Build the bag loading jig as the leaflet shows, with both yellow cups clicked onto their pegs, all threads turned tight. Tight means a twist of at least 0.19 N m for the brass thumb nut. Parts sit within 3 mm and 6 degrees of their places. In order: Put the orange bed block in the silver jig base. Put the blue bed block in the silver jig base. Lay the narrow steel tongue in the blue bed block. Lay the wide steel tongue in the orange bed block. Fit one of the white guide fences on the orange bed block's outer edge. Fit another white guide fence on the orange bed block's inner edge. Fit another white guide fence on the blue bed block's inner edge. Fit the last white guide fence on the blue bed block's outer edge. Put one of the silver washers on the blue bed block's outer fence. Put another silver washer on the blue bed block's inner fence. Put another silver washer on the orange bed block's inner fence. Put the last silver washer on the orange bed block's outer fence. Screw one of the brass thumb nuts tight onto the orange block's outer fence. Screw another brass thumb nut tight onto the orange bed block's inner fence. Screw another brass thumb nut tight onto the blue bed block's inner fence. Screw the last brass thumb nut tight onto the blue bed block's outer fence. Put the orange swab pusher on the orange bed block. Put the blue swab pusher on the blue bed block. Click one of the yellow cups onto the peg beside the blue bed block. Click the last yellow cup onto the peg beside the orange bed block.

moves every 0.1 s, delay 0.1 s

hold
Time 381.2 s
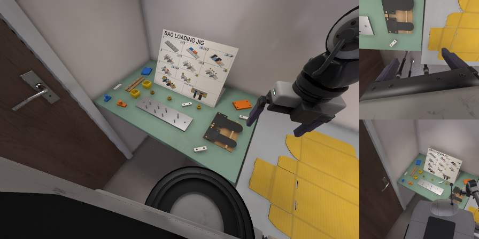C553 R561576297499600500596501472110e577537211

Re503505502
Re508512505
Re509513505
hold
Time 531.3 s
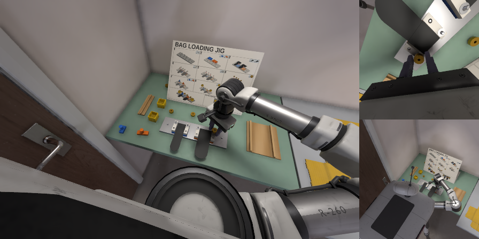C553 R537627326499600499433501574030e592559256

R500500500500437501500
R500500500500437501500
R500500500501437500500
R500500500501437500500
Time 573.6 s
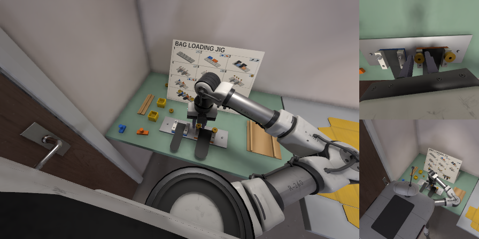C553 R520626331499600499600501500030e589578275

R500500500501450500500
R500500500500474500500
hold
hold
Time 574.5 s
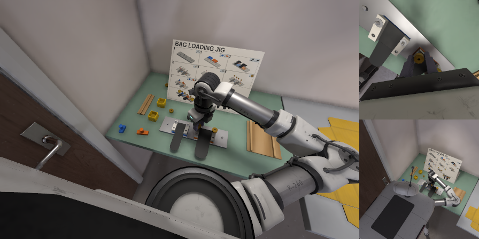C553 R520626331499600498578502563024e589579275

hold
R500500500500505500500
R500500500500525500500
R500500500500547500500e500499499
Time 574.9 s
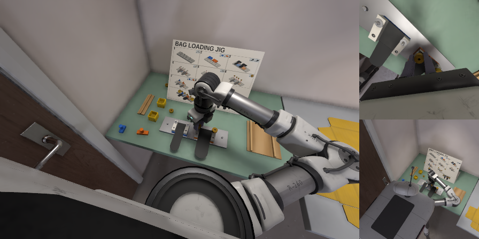C553 R520626331499600498579502561023e589579275

R500500500500560499500
R500500500500563499500
R500500500500563499500e500499501
R500500500499563500500
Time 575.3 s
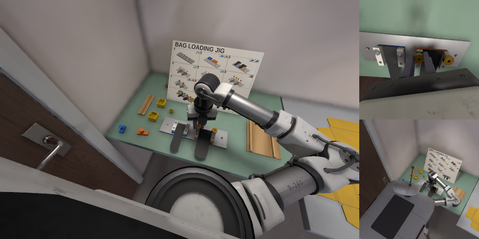C553 R520627331499600499600501491023e589578275

R500500500499563500500
R500500500499563499500
R500500500499563499500
R500500500499563499500e500498501
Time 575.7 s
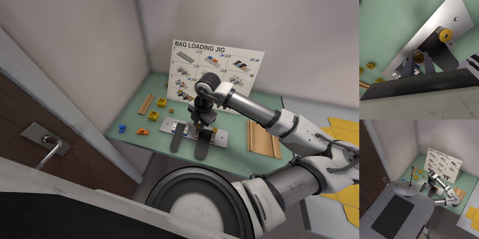C553 R520626331499600499556500417023e590576275

R500500501499563499500
R500500501499563500500
R499500501500563500500
R500500501500563500500e501496501
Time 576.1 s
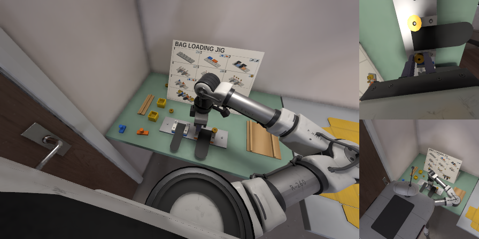C553 R520626331499600499472499404023e590575275

R500500501499563500500
R500500501499563500500
R500500501499563500500
R500500501499563500500e500495500
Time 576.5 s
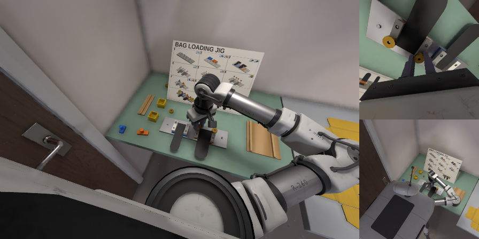C553 R520627331499600499408498461023e590574274

R500500501499563499500
R500500501499563499500e500495501
R500500501500563499500
R500500501500564499500
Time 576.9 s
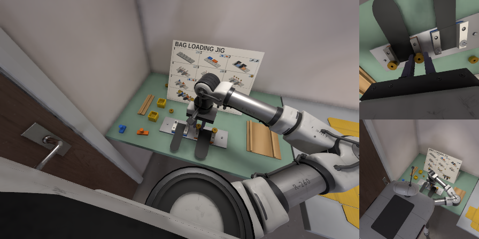C553 R520626331499600499412499547023e590571274

R500500501500564499500e499494502
R500500501499563499500
R500500501499563499500
R500500501499559500500
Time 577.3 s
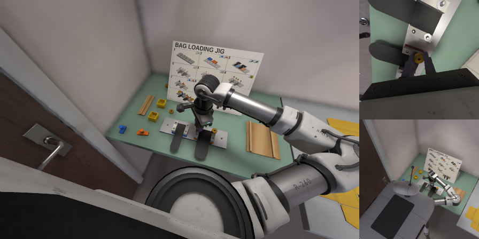C553 R520628331499600499481501598023e590570274

R500500501499538500500
R500500501499516500500
hold
hold
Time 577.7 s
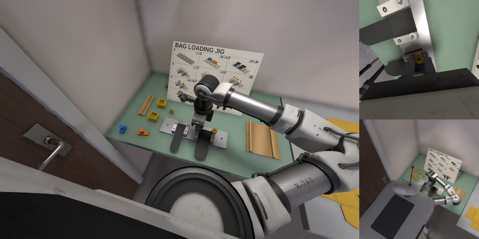C553 R520628331499600499536501593023e590568274

R500500501500499500510
R500500501500499500507
hold
hold
R500500500500496500500
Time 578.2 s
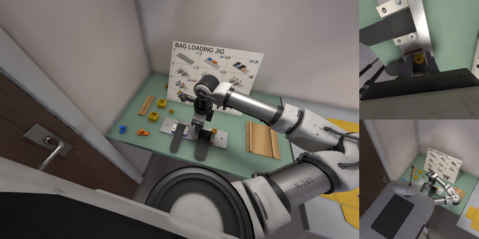C553 R520628332499600499536501593033e590568274

R500500499500476500500
R500500499500453500500e500507500
R500500500500441500500
R500500500500439500500
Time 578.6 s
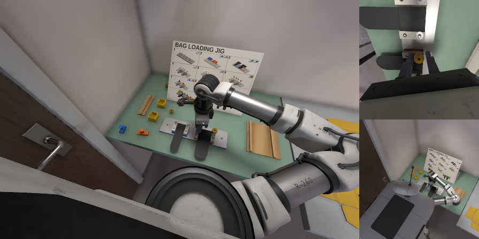C553 R520627331499600499494501600031e590567274

R500500500500438500500
R500500500500438501500e500510501
R500500500500438501500
R500500500501438501500
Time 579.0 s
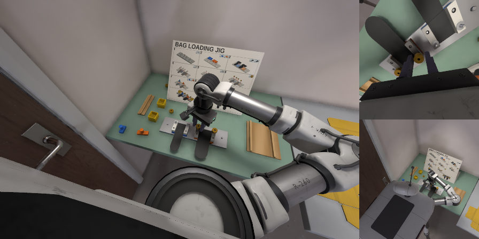C553 R520627331499600498420500560030e590571275

R500501500501438500500
R500500500501438500500
R500500500500438500500e500507501
R500500500500438500500
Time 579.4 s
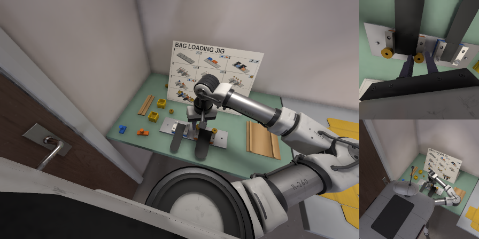C553 R520628331499600499403499477030e590573274

R500500500500438500500
R500500500500438501500
R500500500500438501500
R500500500500438501500e501507499
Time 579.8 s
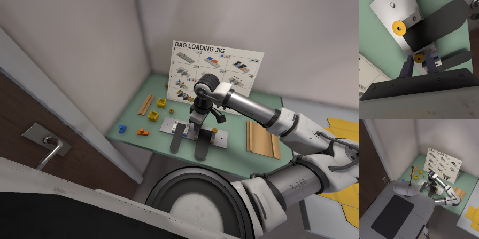C553 R520627331499600499455498411030e590575275

R500500500501438500500
R500500500501438500500
R500500500500438500500
R500500500500438500500
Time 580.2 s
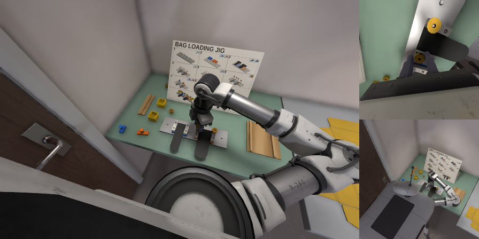C553 R520627331499600499539500408030e590576275

R500500500500438500500e501506499
R500500500500438501500
R500500500500438501500
R500501500500442500500e501504500
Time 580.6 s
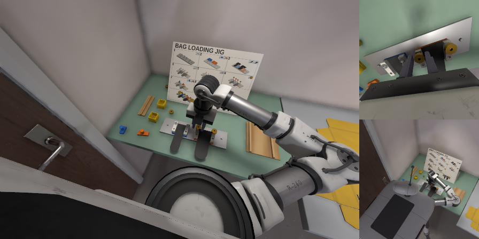C553 R520629331499600499596501471030e589580275

R500500500501462500500
R500500500500484500500
hold
hold
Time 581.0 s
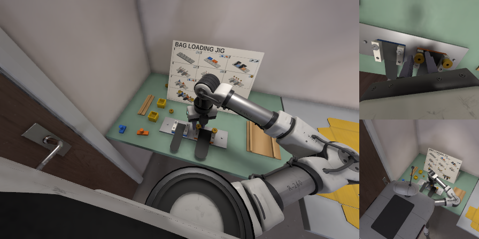C553 R520627331499600499599501516030e589579275

R500500500500501500470
hold
hold
hold
hold
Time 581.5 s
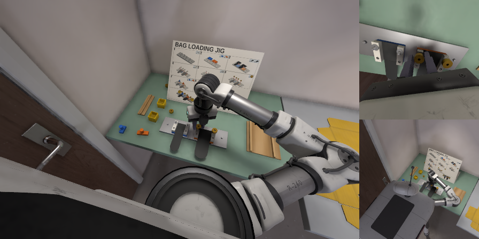C553 R520627331499600499599501515024e589579275

hold
R500500500500503500500
R500500500500522500500
R500500500500543500500
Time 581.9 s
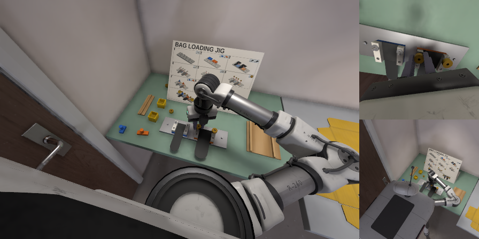C553 R520627331499600499599501511023e589579275

R500500500500554500500
R500501500500556499500e500499501
R500501500499557499500
R500501500499557500500
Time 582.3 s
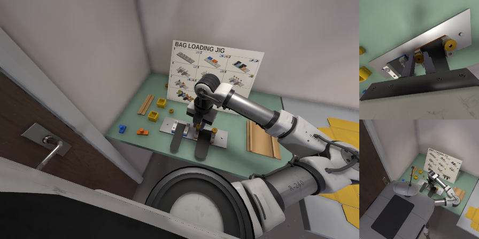C553 R520627331499600499581500441023e590577275

R500501500499557500500
R500501500499557500500e499499501
R499501500499557500500
R499501501499557499500
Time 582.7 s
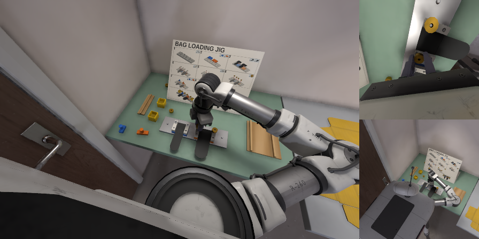C553 R520627331499600499513499401023e590576275

R499501501499557499500
R500502501499557500500e499498501
R500502501500557500500
R500502501500557500500
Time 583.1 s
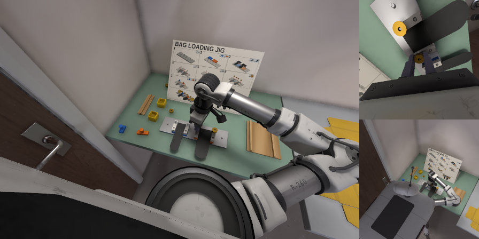C553 R520627331499600499438499421023e590575275

R499502501500557500500e501498500
R499502501500557500500
R500502501499557500500
R500502501499557500500
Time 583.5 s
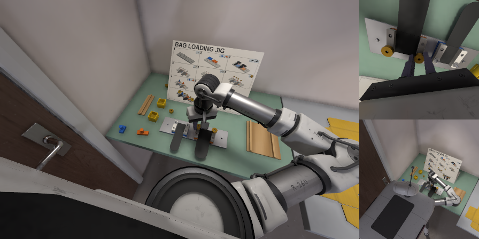C553 R520627331499600499401499490023e590574274

R500502501499558500500e500498500
R500503501500555500500
R500502501500536500500
R500502500500516500500
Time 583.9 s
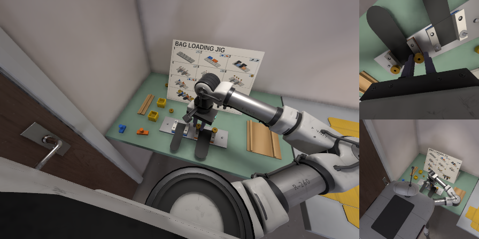C553 R520627331499600499420500560024e590571274

hold
hold
R499502500500509500500
R499502500500517500500
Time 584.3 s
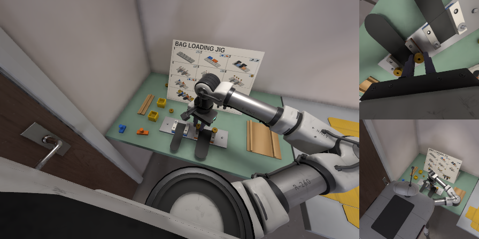C553 R520627331499600499425500566024e590571274

R500501500500514500500
R500501501
hold
hold
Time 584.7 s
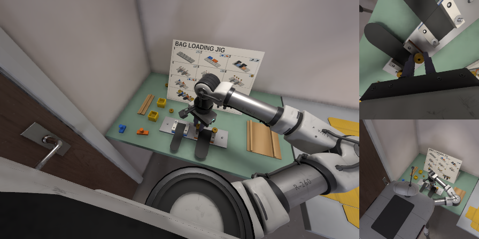C553 R520627331499600499436500577023e590570274

R500501501500510500500e501503503
R500501501500518500500
R500501501500516500500
hold
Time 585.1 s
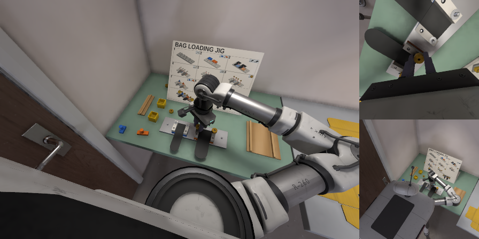C553 R520628331499600499447500585024e590572274

hold
hold
R499501500500501500510
R499501500500501500506
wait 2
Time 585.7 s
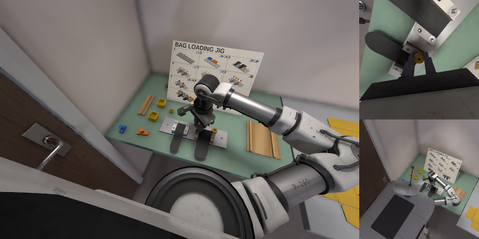C553 R520628331499600499450500587025e590571274

hold
hold
hold
hold
R500494500500500500506
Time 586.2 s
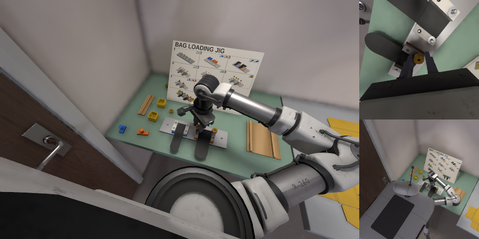C553 R520628331499600499450500587030e590571274

R500488501
R498484503500497500500
R494485506500493500500
R486488514500483500500
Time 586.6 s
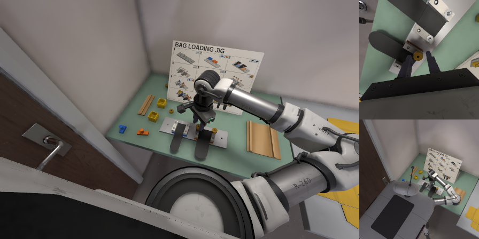C553 R519623332499600499448500586036e589569275

R477492521500474500500
R470496528500467500500
R467498532500463501500e477506546
R465500534500460501500
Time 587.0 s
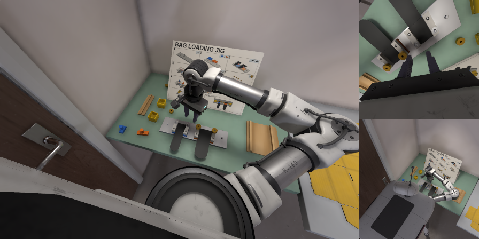C553 R509620341499600499420500560036e584568287

R465500534501460501500
R465500534501460500500
R467500532501462500500
R472501527501468500500
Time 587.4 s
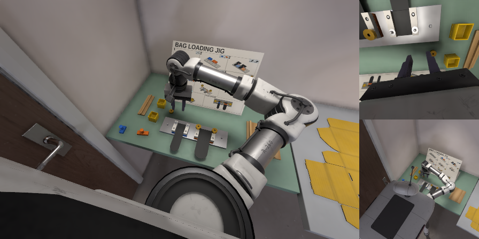C553 R497620353499600498401499515036e573569305

R479502521501475501500
R487503513501485501500
R494504506501493500500
R498504502500498500500
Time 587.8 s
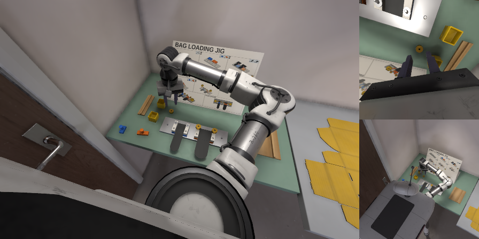C553 R488622363499600499403499477036e564570314

hold
R500501500
hold
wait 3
R500507500
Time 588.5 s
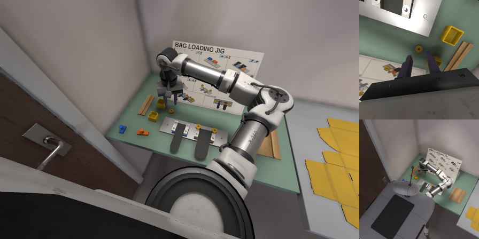C553 R487622363499600498403499477036e563570315

R500516500
R500527499
R501533499
R501530500e502518498
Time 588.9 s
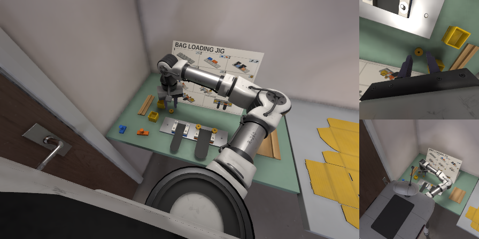C553 R487630363499600498403499477036e564573315

R500521501501499500500e501513499
R500510501e501507499
R500504500
hold
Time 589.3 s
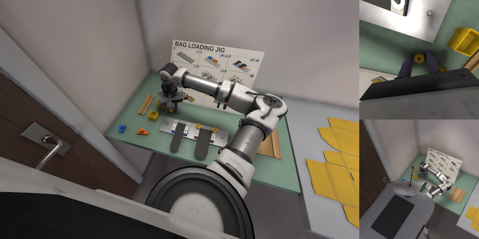C553 R488637363499600499403499476036e564578314

hold
R500500500500500500464
hold
hold
hold
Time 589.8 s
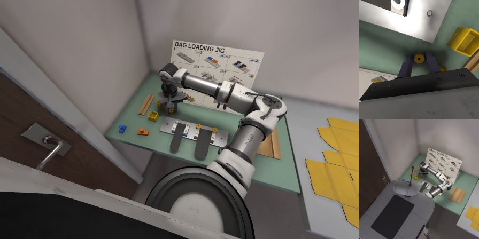C553 R487637363499600499403499476032e564578315

hold
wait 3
R500494500
R500486500
R500474500
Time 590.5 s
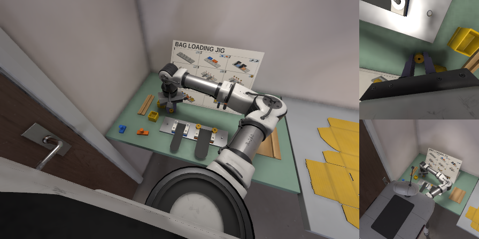C553 R487637363499600499403499476023e564578315

R500465499
R500466499
R501472498499496500500
R504481495500486500500
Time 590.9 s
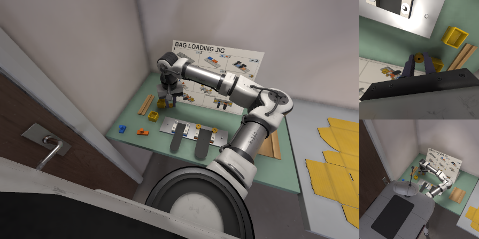C553 R487624363499600499403499476023e564571315

R508488490500474500500
R510493486500466500500
R511497485500462500500
R511499485500461500500e511508489
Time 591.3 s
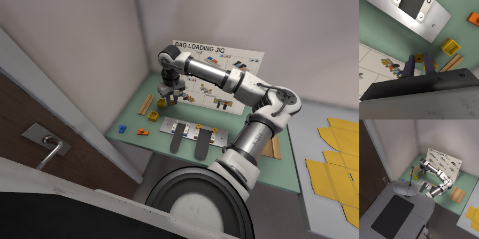C553 R490618359499600499415499447023e567569312

R512500485500460500500
R512500484500460500500
R512500484500460500500
R511500485500460500500
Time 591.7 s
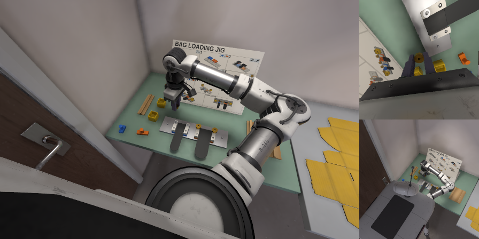C553 R495618353499600499457499410023e572571307

R511500485500460500500e513495484
R511500485500460500500e513489483
R512500484500460500500e512493483
R512500484500460500500
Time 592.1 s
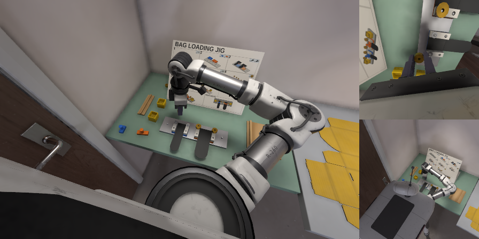C553 R499618346499600499512499401023e577571301

R512501485500460500500
R511500485500460500500
R511501485500461500500
R510502486500464500500
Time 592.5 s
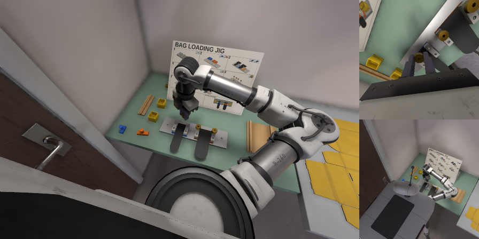C553 R504619340499600499563500422023e581572294

R509504488500469500500e508491484
R506505492499479500500e505486489
R503505496499490500500
R501504499500497500500
